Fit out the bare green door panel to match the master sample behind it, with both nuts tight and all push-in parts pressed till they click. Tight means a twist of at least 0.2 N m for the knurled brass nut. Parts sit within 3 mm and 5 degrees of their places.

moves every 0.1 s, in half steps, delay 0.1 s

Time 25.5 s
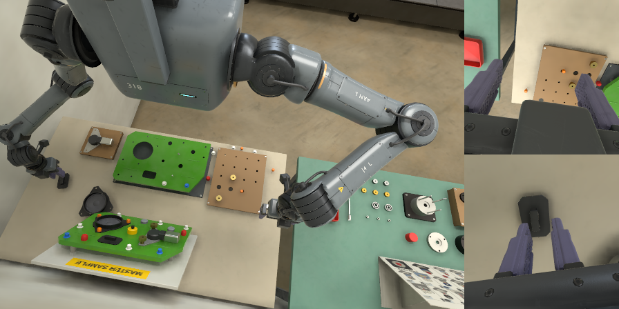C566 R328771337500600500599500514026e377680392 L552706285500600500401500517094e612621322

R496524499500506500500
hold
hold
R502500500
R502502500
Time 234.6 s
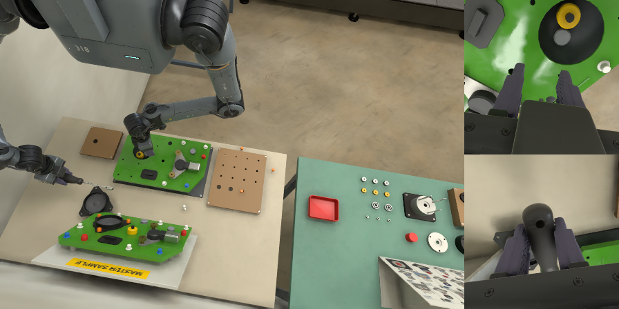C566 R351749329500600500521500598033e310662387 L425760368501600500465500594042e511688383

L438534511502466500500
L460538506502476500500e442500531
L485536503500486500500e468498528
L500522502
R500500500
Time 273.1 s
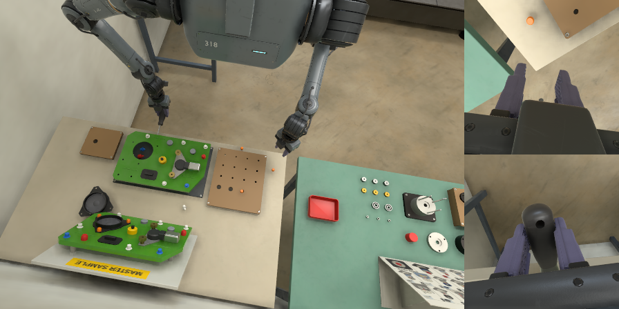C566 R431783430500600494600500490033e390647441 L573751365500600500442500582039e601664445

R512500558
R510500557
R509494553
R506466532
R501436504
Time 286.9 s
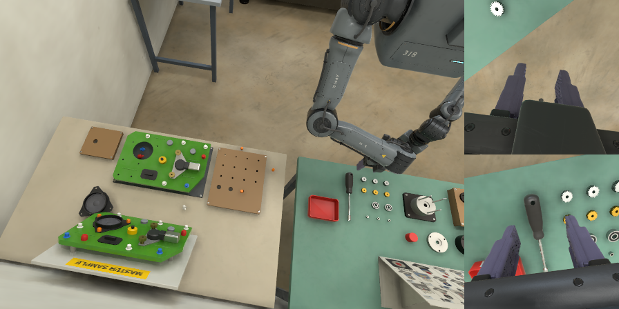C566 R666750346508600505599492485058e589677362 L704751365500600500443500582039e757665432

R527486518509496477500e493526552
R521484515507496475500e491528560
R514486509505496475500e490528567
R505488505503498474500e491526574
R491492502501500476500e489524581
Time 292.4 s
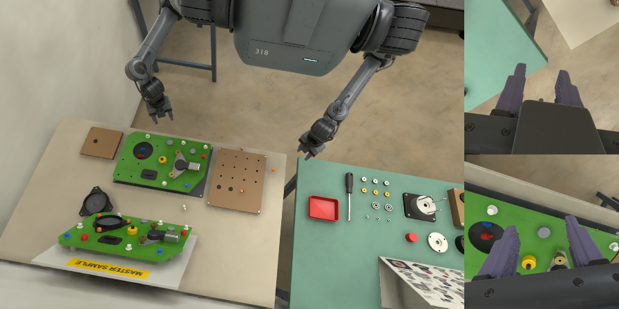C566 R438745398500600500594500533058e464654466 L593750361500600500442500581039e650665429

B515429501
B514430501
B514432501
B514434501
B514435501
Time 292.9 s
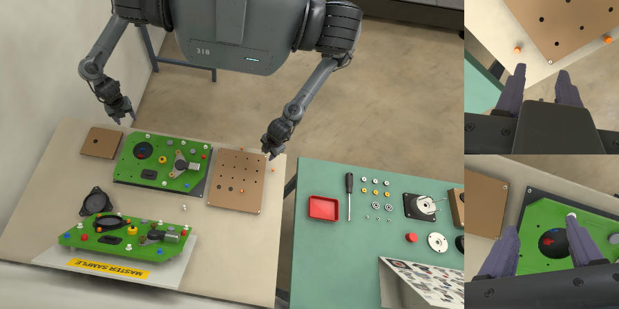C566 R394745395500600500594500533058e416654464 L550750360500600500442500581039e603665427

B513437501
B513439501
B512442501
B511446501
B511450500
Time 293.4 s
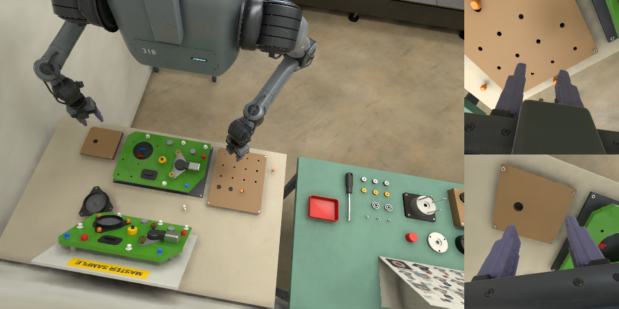C566 R363745393500600500594500534058e388654462 L519750358500600500441500581039e575665426

B510453500
B509457501
B508462501
B507466500
B506471500
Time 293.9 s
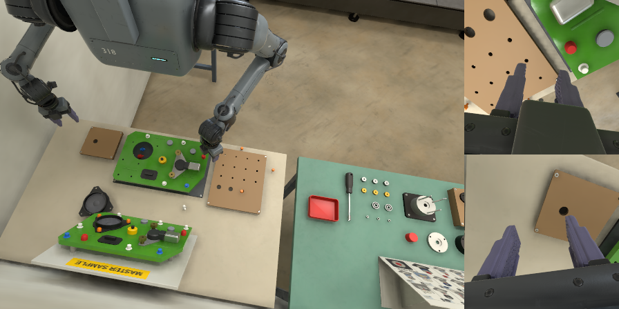C566 R337745392500600500594500534058e358654460 L493750357500600500441500581039e545665425

B505475501
B504480501
B503485500
B502491500
B501496500
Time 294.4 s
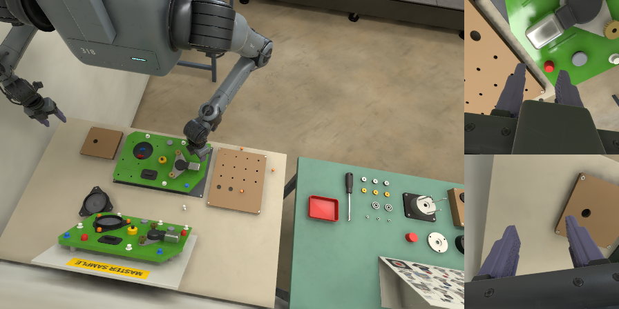C566 R327745391500600500594500534058e349654460 L483751357500600500441500581039e536665425

hold
hold
hold
hold
L471504504500506500486
L439510509500512500500
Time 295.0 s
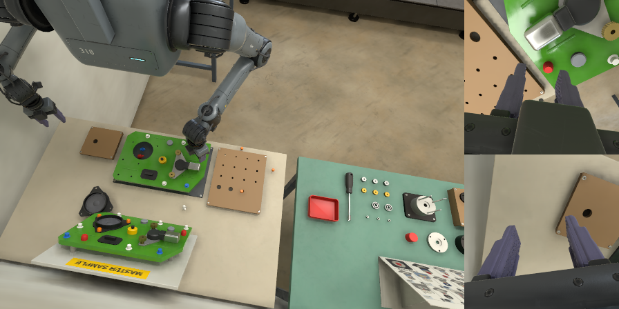C566 R326745391500600500594500534058e348654460 L482751357500600500441500581039e537666421

L422514512500516500500
L413516516500518500500
L406518517500518500500
L406516517502520500500
L404514518502520502500
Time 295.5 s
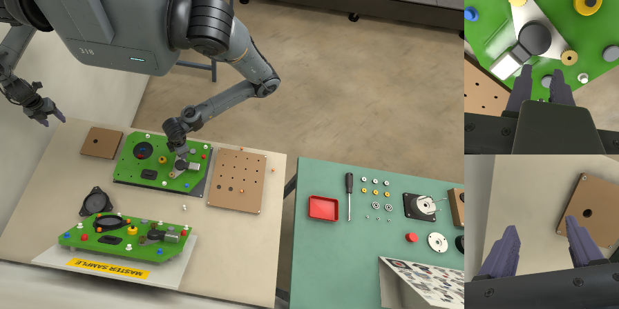C566 R326745391500600500594500534058e348654460 L459755361501600499455501589025e538678392

L404516520502518502500
L406516517500518500500
L406516517500520500500
L407518515502520500500
L408522517502518500500
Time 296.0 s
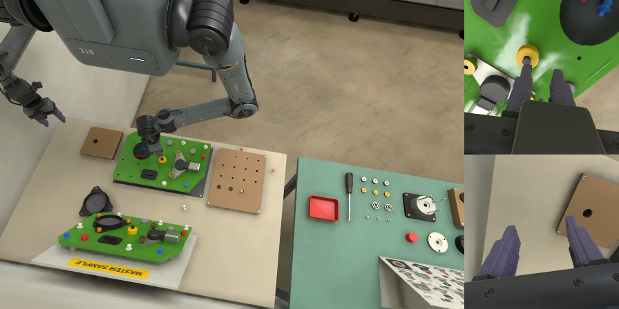C566 R326745391500600500594500534058e348654460 L435759365500600499471501596025e522687382

L417530517500518502500
L432540512500516502500
L460542506502510500500
L485534503502506500500
L500520502
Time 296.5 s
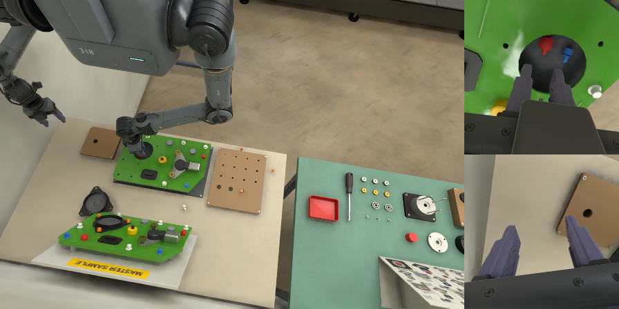C566 R326745391500600500594500534058e348654460 L415769369500600500486500599025e501690379

hold
L500500500
hold
hold
hold
hold
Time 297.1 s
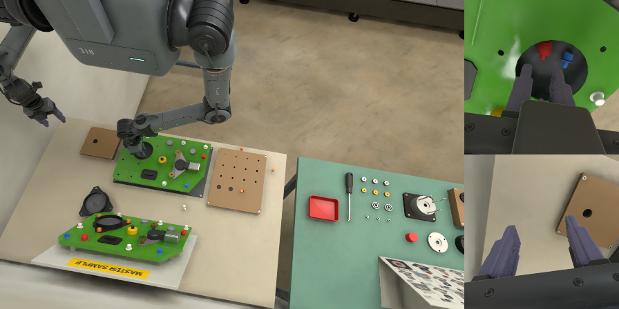C566 R326745391500600500594500534058e348654460 L415771369500600500487500599025e501690379

L502500500
hold
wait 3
L498504500500498500500
L498530500
L500552500
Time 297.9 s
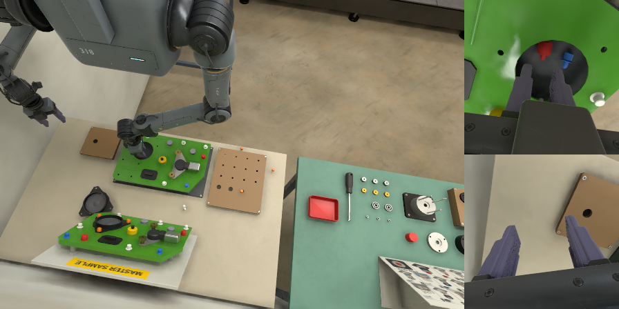C566 R326745391500600500594500534058e348654460 L415772369500600500486500599025e501690379

L500546500
L500528500
L500516500
L500510500
hold
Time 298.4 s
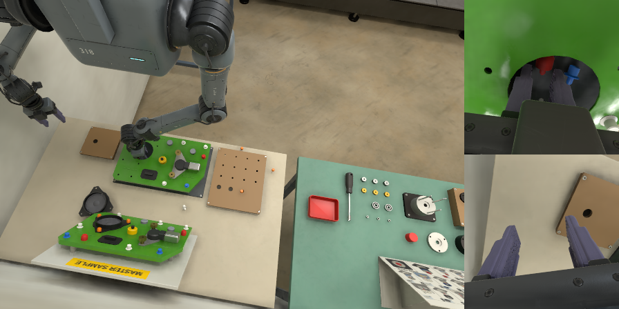C566 R326745391500600500594500534058e348654460 L415782369500600500486500599025e497690379

L500502500
hold
hold
R500500500500500500477 L500498500500500500475
hold
hold
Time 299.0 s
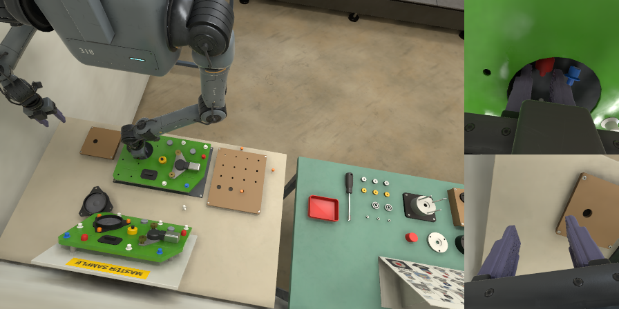C566 R326745391500600500594500534058e348654460 L415782369500600500486500599025e497690379

hold
hold
hold
hold
hold
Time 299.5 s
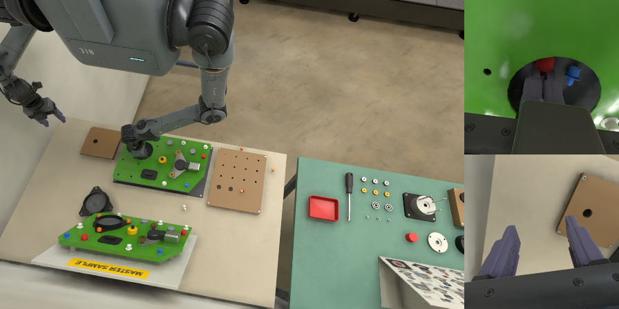C566 R326745391500600500594500534058e348654460 L415782369500600500486500599006e497690379

hold
hold
R504500499500500498500 L500498500
R531498490502504492500 L500486500
R561494480501508484500e480504488 L500470500
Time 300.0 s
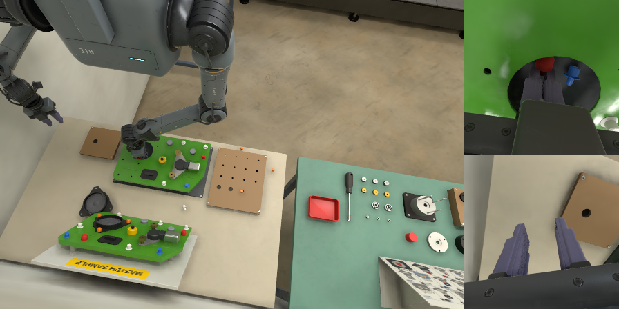C566 R329745391503600500594497533035e347655459 L415781369500600500486500599006e498690379

R583492473501512478500e450488483 L502454500
R594492471501512476500e429478477 L500442500500500502500
R598492472503512474500e427482468 L500440498500504510500
R602490471504514472500e442494465 L507444495500508518500
R603490469502514472500e456502464 L516450491500512527500
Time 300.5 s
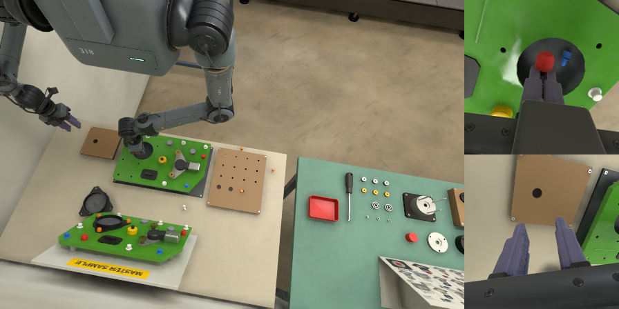C566 R355743383525597501595475521035e332652452 L416766368492600500489499599006e508690380

R600490470502514472500e482516470 L525454487500514531500
R601490468502514472500e492524470 L532456482500514531500
R601490468502514472500e496526471 L537460481502512531500
R599488468502512472500 L537464479501512533500
R599488468502512472500 L541466482499514533500
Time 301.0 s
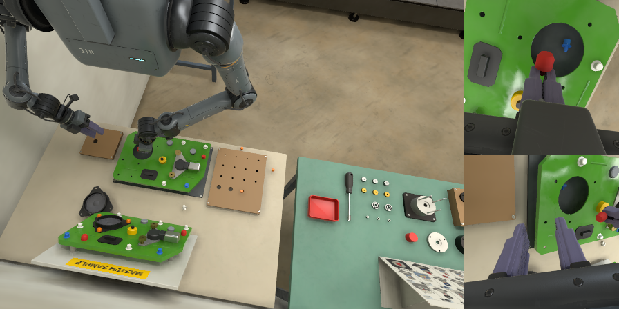C566 R382740375549587498587451508035e330659444 L424754364463593504502497600006e525683396

R599488468501514474500 L543464480499514533500
R597488467501514474500 L541464482500514531500
R599488468501514474500 L536470485500512527500
R597488467501514474500 L528476485502510521500
R590488470503512474500 L516486493501506513500
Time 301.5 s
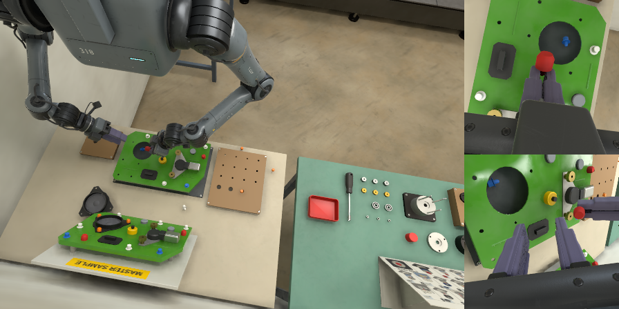C566 R407737366567574493574433498035e340668441 L434745360442581508514500599006e537678398

R582488472503510476500e555530489
R564490479502510482500e548522496
R544494487501506488500
R520498492
hold
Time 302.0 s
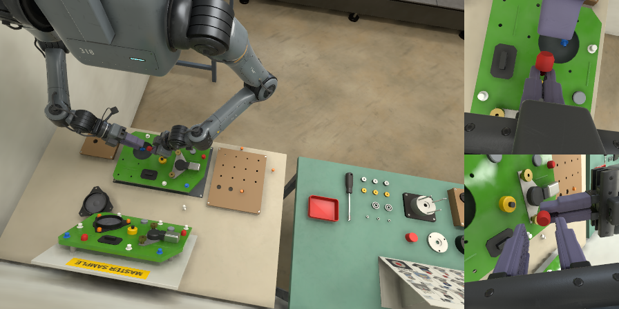C566 R425735361578562488561421491035e353676438 L435744359439579509516500599006e539677396

hold
R500500502500502500500
hold
hold
R513512497
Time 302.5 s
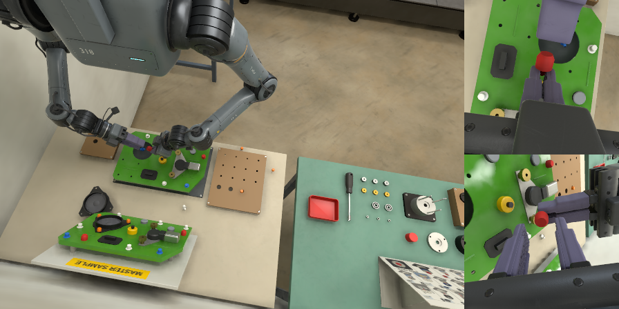C566 R425735361578562488561421490035e353675439 L435744359440579509516500599006e539677396

R528522494500498498500
R530522494
R522516494
R513512499
R508508500
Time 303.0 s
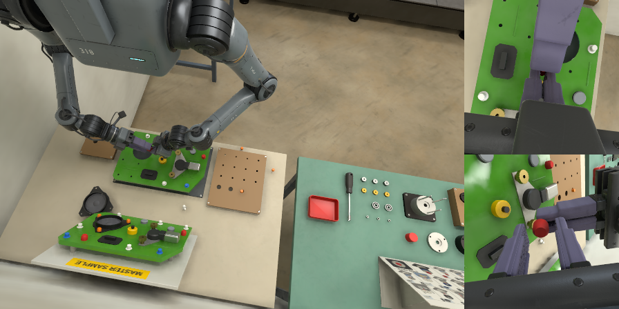C566 R431740359579561488560421491035e357678436 L435744359440579509516500599006e539677396

hold
hold
hold
R500500500500500500465
hold
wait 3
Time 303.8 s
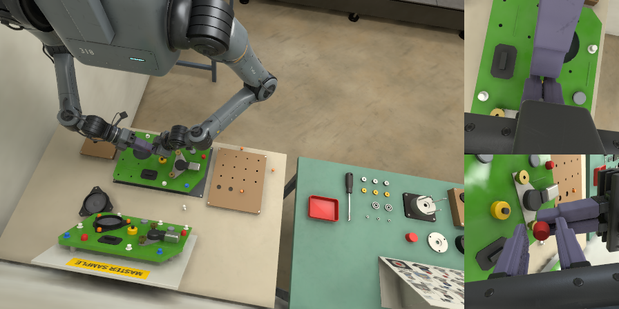C566 R432740359578561488560421491031e358678436 L435744359439579509516500599006e539677396

hold
hold
hold
hold
hold
L500500500500500500515
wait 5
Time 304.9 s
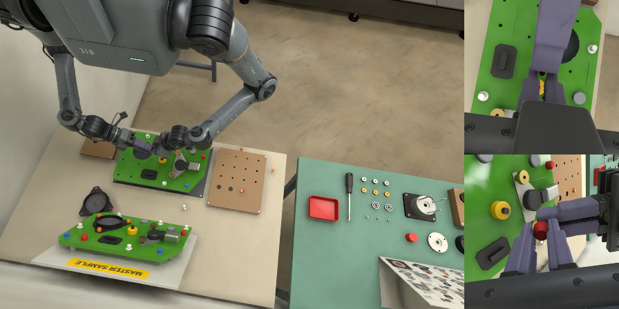C566 R432740359578561488560421491018e358678436 L435744359439579509516500599017e539677396

R493506494500498508500 L508502500
R479516483500496520500 L523504497
R470520475500492529500 L542506493499500494500
R467522473501492533500 L560506494499500485500
R465524472501492533500 L579508494497500477500
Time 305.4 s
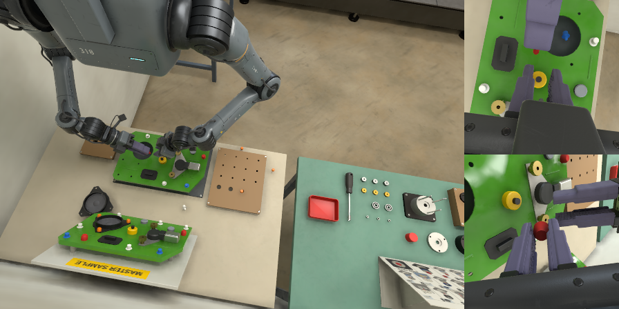C566 R428743356570571491570429493018e356680432 L441745358441580509515500599021e543675396

R465524474501492533500 L597512494496500471500e541468499
R465522474501492533500 L604512491494500468500
R465522474501492533500 L608512492495500466500
R467522473501492533500 L608512492495500466500
R467522473503492533500 L606510492495500466500
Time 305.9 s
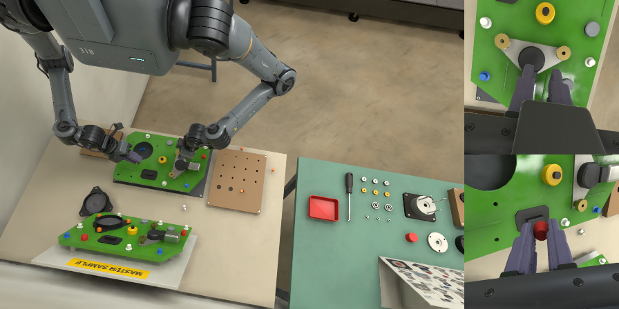C566 R417750348542590496591458499018e354685417 L470748356468595505515500599021e557664394

R467524475501492533500 L606508492495500466500
R466526476501492533500 L602508491494500468500
R470530479501492533500 L587508494496500472500
R474532480501492533500 L566506496496500479500
R478534487500494527500 L537502498499500487500
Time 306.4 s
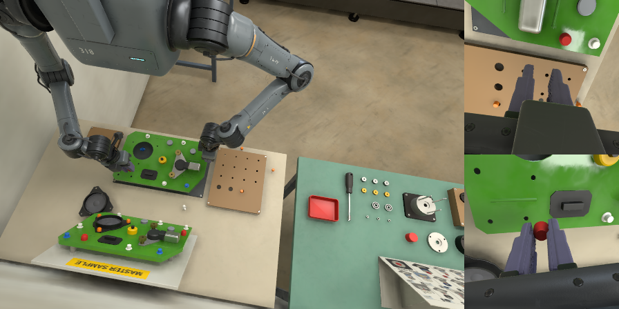C566 R409758341512599500599488506018e356687405 L497750354496600501515500599021e565655391

R489534494500496518500 L515500499
R492526498500498510500
R498512500
hold
hold
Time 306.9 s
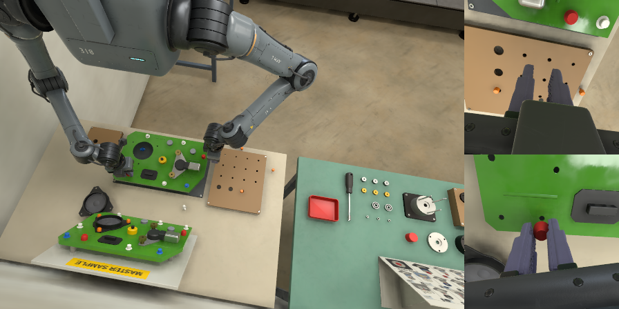C566 R406764340500600500600500509018e352687399 L500750354500600500515500599021e566654390

hold
hold
R500510500
R500518500
R500518500
R500516500
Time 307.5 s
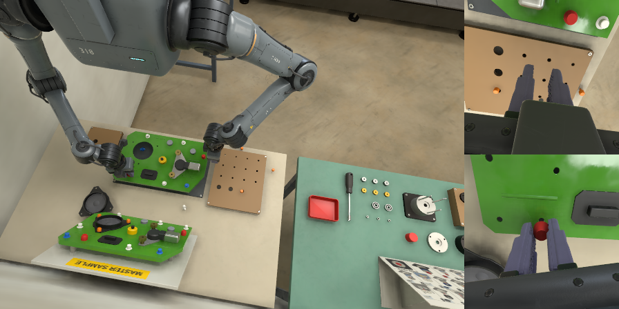C566 R406766340500600500600500509018e351686398 L500750354500600500515500599021e566654390

R500514500
R500512500
R500512500
R500514500
R500514500
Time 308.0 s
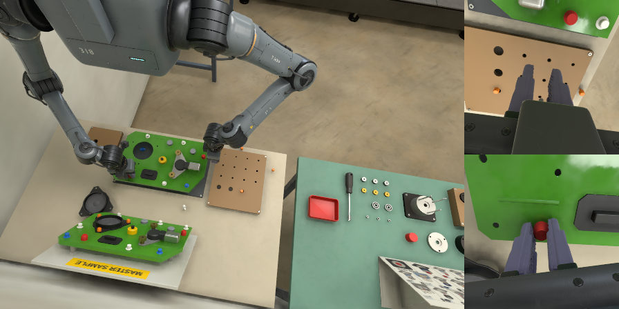C566 R406770340500600500600500509018e349686396 L500750354499600500515500599021e566654390

R500512500
hold
hold
R500506500500500500514 L487508475500512500504
R498502500500500500513 L472518451500526500500e459558479
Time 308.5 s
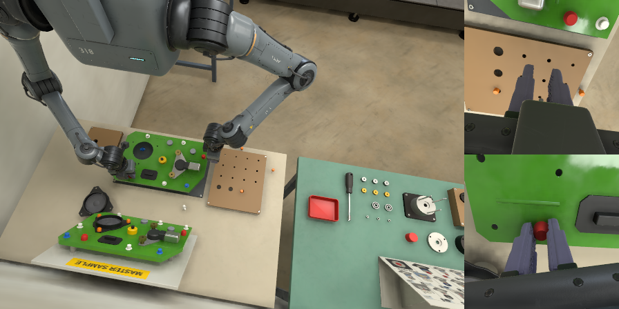C566 R406771340500600500600500509018e349686395 L499751352499600500519500598021e564657389

R498500500 L460522438498532500500
L458524436500534498500
L457524432500536498500
L457524432500536500500
L459526434500536500500
